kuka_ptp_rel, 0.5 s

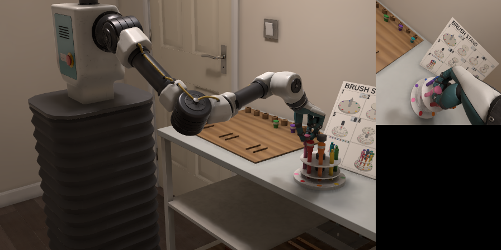R joints 6 54 97 50 -61 7, 480 -497 149, 3 0 -100, 100 -1 4, 13, tips 15 32 124, 24 60 125, 5 61 125, -10 43 56, -22 42 51. Torso joints 402. Base. Camera -659 -1472 691, 54 78 -32, 81 -58 -3

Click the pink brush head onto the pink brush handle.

PTP_REL {A1 -0.08, A2 -1.14, A3 -1.39, A4 0.05, A5 0.38, A6 -1.27}
GRIP(0.0)
SET_thumb({thumb_x 0.0, thumb_y 2.1, thumb_z 0.0})
SET_index({index_x 0.2, index_y -1.2, index_z 0.0})
SET_middle({middle_x -0.1, middle_y -2.1, middle_z -1.1})
